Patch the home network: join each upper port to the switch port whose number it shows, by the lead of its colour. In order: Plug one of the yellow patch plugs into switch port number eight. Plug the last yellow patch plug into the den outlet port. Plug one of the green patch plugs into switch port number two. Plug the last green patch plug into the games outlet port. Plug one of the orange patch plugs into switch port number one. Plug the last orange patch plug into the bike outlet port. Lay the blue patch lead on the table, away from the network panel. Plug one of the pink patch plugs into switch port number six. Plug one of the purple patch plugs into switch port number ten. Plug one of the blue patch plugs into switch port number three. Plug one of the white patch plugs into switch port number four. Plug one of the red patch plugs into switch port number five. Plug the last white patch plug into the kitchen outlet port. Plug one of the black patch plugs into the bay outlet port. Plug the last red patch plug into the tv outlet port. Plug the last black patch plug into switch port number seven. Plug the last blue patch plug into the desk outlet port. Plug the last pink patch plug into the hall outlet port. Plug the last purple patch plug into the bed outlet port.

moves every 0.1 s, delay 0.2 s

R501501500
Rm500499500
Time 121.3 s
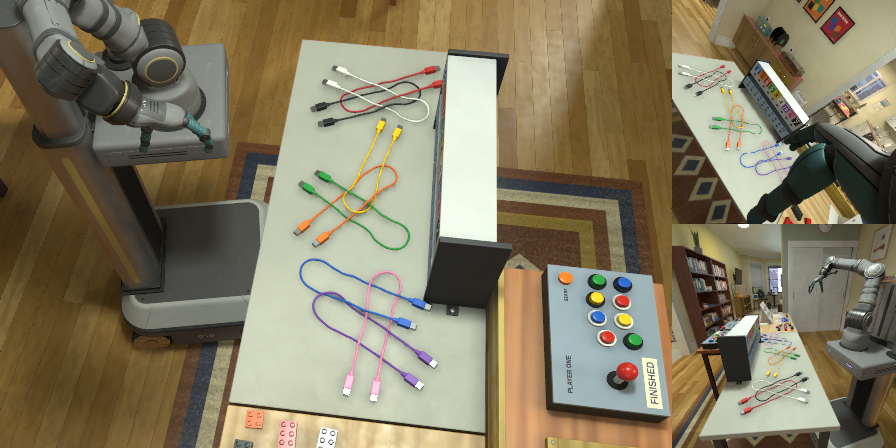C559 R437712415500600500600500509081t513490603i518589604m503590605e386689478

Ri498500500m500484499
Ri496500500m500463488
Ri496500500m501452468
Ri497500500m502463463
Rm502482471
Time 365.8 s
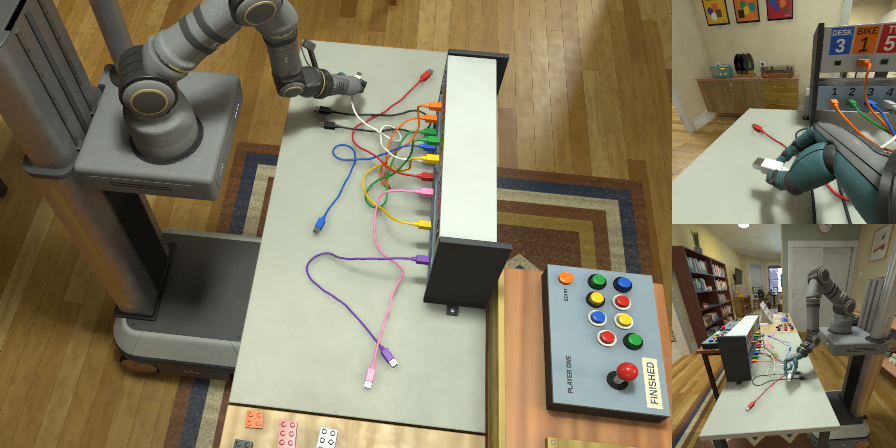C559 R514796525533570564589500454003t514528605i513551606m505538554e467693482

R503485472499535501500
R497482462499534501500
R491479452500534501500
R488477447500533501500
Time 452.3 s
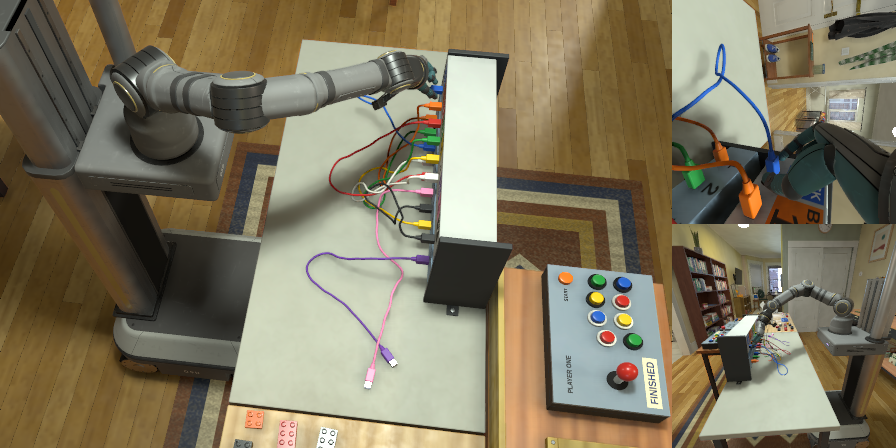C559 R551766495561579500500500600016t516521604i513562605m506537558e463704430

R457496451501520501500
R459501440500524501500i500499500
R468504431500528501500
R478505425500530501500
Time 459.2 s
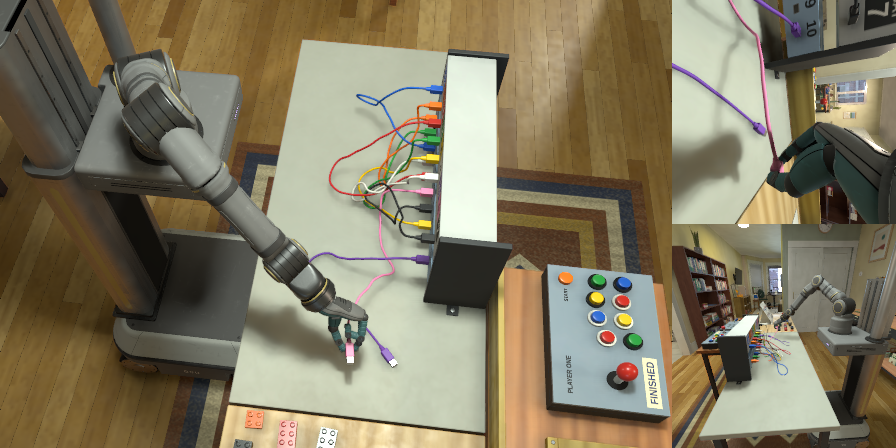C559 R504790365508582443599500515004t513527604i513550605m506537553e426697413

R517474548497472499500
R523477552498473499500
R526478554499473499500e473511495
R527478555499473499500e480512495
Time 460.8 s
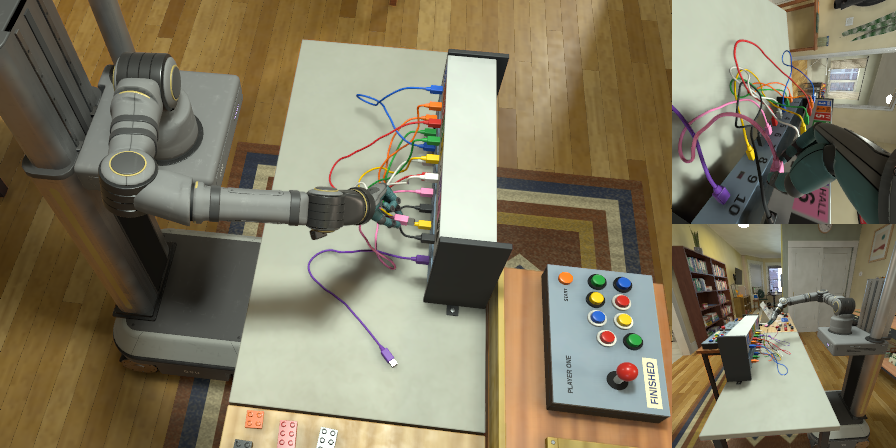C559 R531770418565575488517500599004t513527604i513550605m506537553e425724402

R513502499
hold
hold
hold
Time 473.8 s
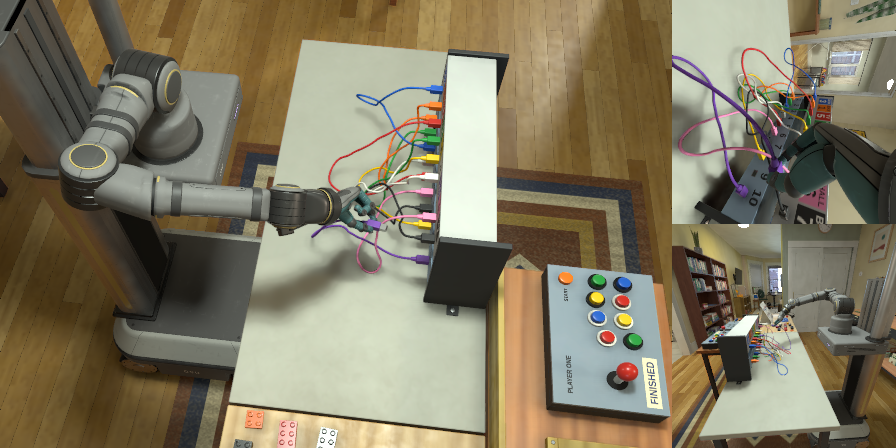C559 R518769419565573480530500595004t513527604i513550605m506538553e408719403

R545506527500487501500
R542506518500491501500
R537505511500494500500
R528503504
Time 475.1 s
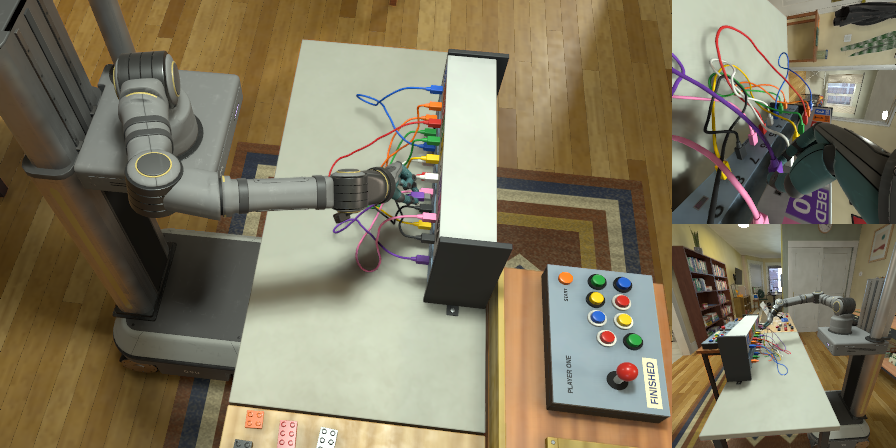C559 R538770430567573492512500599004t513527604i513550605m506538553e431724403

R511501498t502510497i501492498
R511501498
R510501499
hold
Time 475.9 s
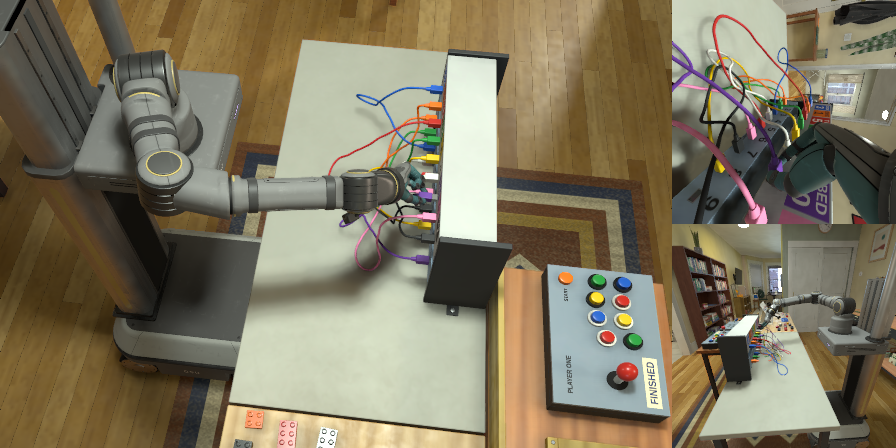C559 R542769429567574492512500599004t515528604i513551605m506538553e435725404

hold
hold
R505501498
R506501498
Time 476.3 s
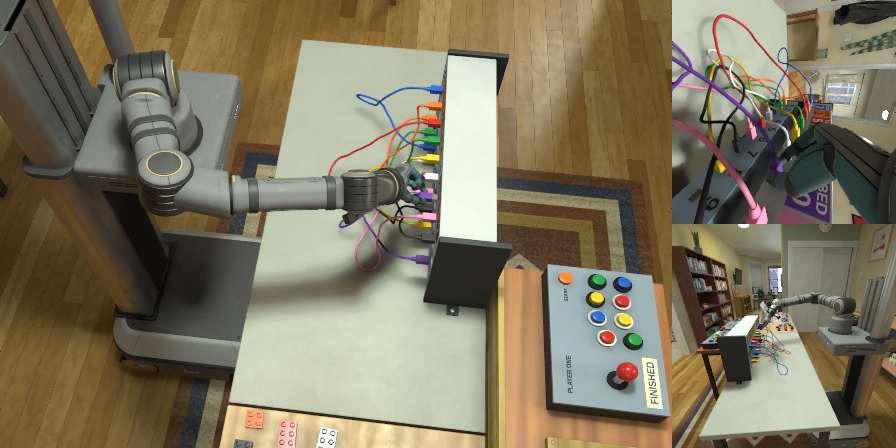C559 R542770429567574492512500599004t515528604i513551605m506538553e435725404

R507501497
Rt499509497
hold
hold
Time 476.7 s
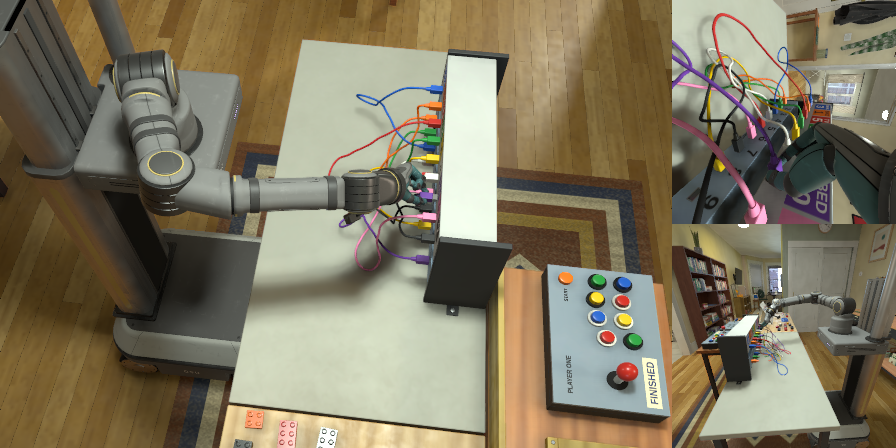C559 R542769429567574492512500599003t515528604i513551605m506538553e436725405

hold
hold
R505501498500500500500t499514495i503483493m500500501
R506501498500498500500t500524489i505473487
R507501497500496500500t501529485i506469482
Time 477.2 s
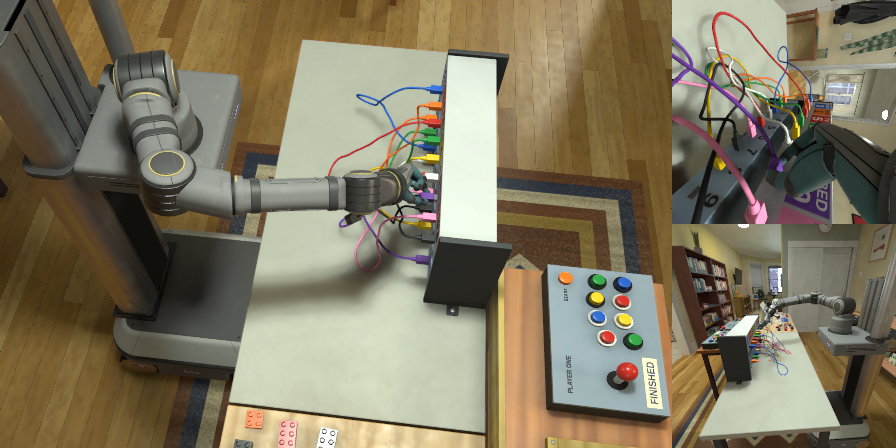C559 R543769429567574492512500599003t515528604i513551605m506538553e436725405

R508502497500495500500t501530484
R510502496500495500500i506469482m500500499
R511502496500496500500t501529485
R512502496500496500500
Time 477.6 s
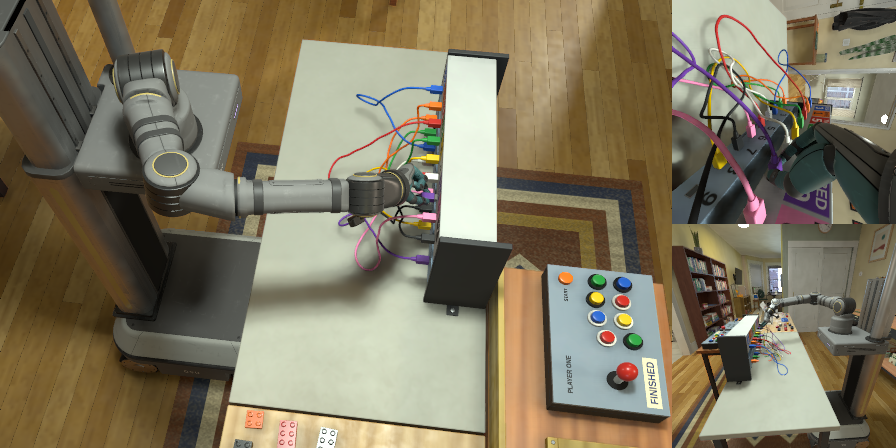C559 R544769429567574495507500600002t515530603i514550605m506538553e438726405

R513502496500496499500
R512502495500496499500
R512502495500496499500
R514502495
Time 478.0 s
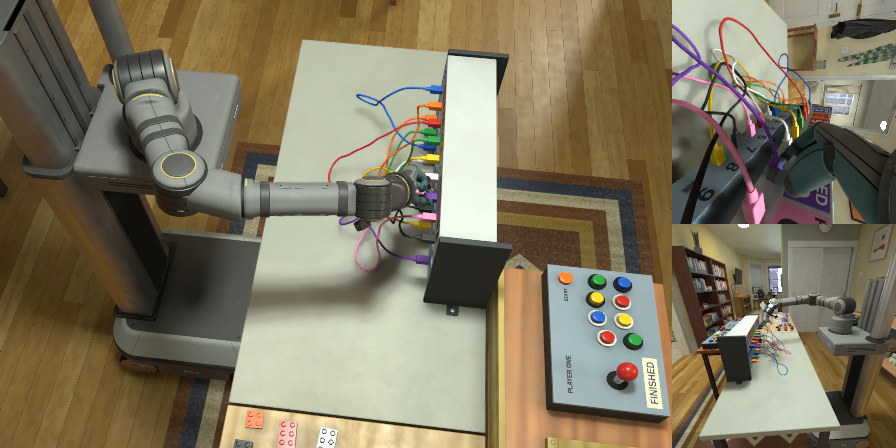C559 R545769428567574499502500600001t516530603i514551605m506538553e441728406

R515502494500498499500t500528486
R515502494
R513503495
hold
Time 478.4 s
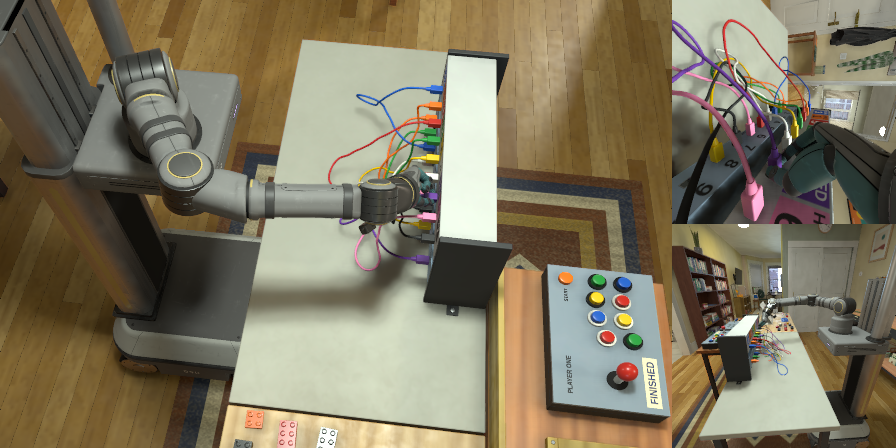C559 R546769428567574501498500600000t519531603i514551605m506538553e444729407

hold
hold
R505503497t498517493i503479491
R499503497t499503499i500496499
R497503498t500499500i500501500
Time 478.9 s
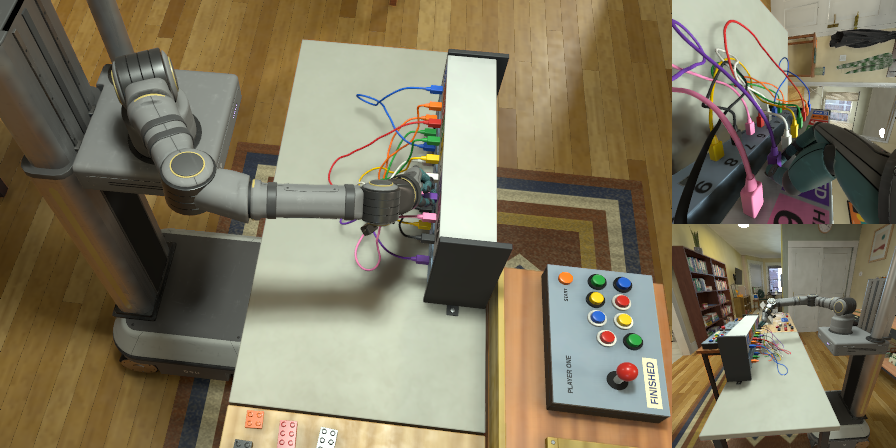C559 R547769428567574502498500600000t520532603i514552606m506538553e444729407

Rt500498500
Rt500497500i500500499
R499501498t500497500i500501500
R498498498t498492501i500505500m500499503
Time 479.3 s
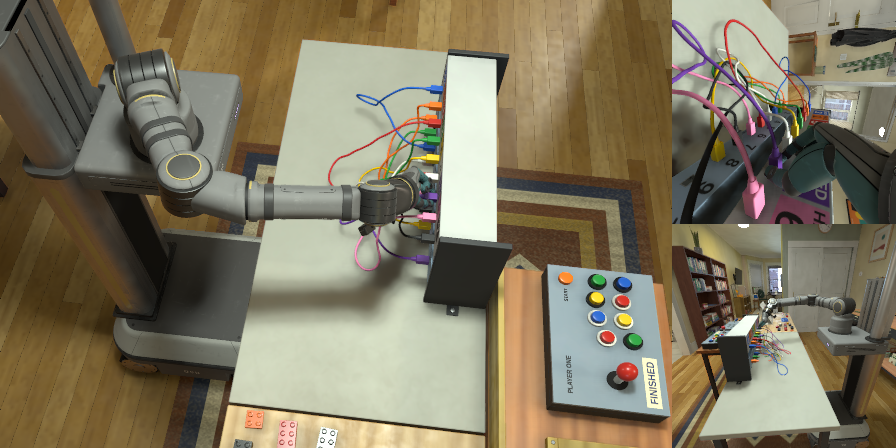C559 R546769428568573501499500600004t520530603i513555606m506538553e442729406

R495493498t496492501i500506499m500499506
R489485497t495492501m499499507
R482477495t495496501i499501500e468486491
R472471491t497492501i500505500m500500504e459483490
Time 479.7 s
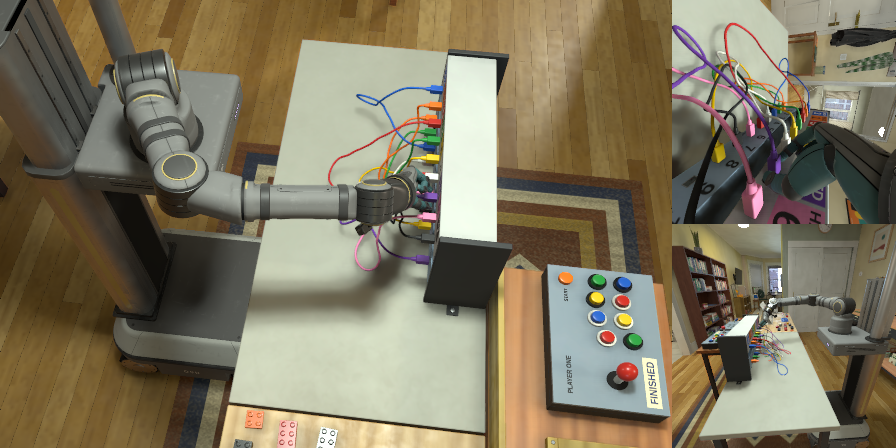C559 R544767427568573501499500600014t516522604i513560605m506536558e440727405

R464467487t498488500i500509500m500500503e451483490
R456464483500500501500t499483500i500515500
R451463480t499481500i499517500
R449463478t500483500i500515500
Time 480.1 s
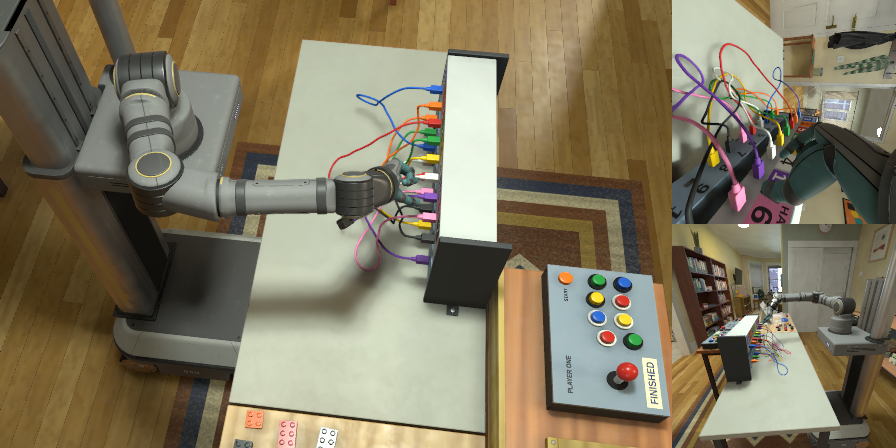C559 R533756424568573501499500600029t513511604i513569605m505536562e429723403

R450465478t500485498i500514498
R460472482
R471480487t500494499
R484489493
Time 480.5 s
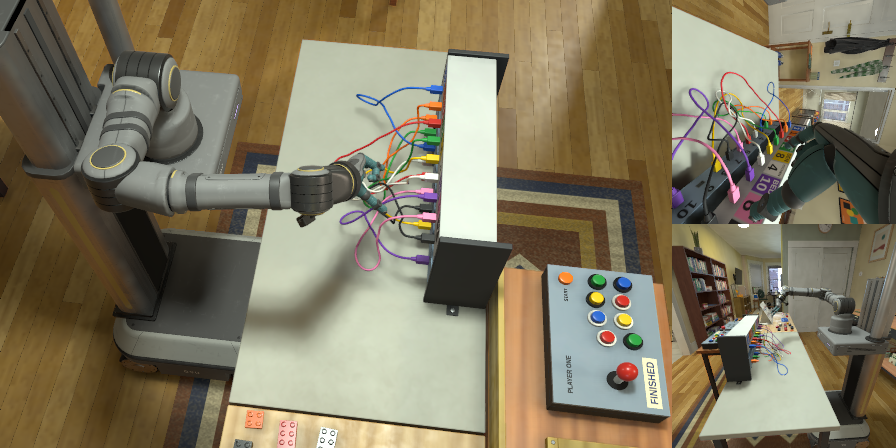C559 R516745417568573500499500600057t513492603i513587604m505536562e414718403

R493495496t500499500
hold
hold
hold
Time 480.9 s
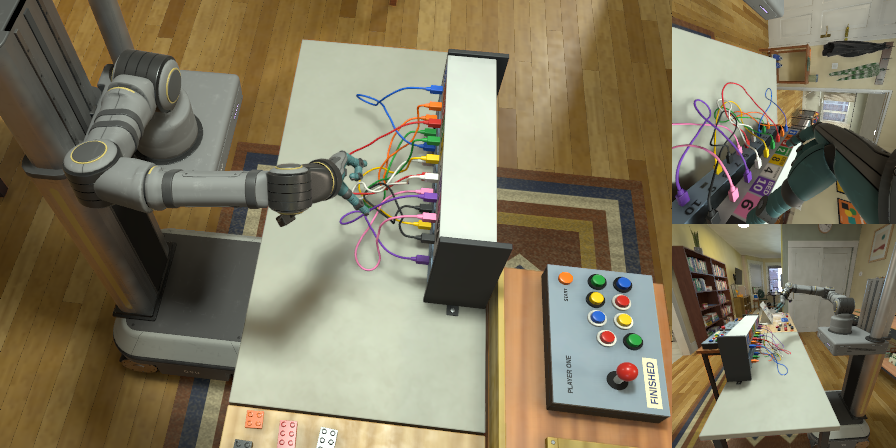C559 R512742416568574501499500600061t513489603i513589604m505536562e410717403

hold
hold
hold
hold
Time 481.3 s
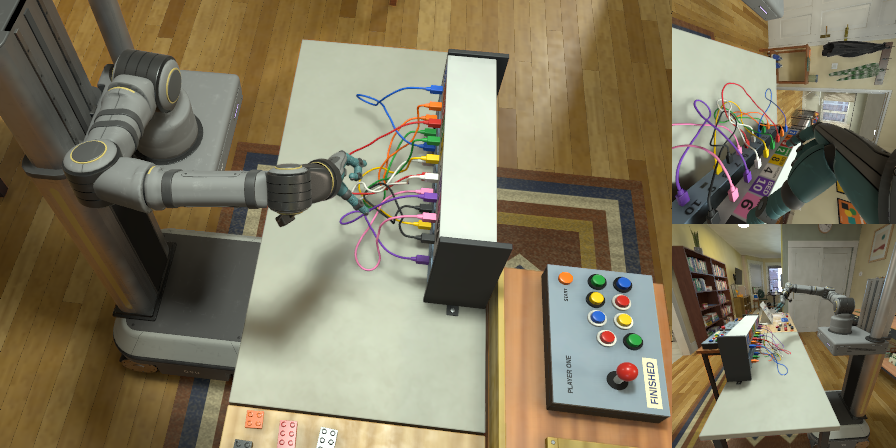C559 R512742416568574501499500600061t513489603i513589604m505536562e410717403

hold
hold
hold
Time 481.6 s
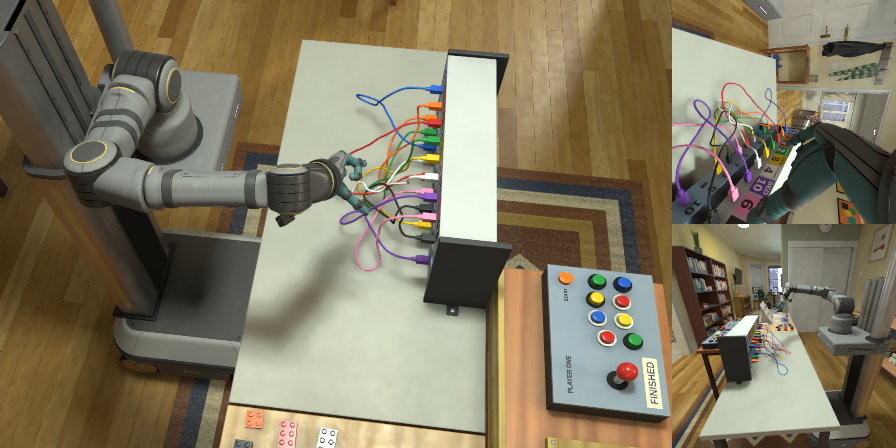C559 R512742416568574501499500600061t513489603i513589604m505536562e410717403

hold
hold
hold
hold
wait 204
done
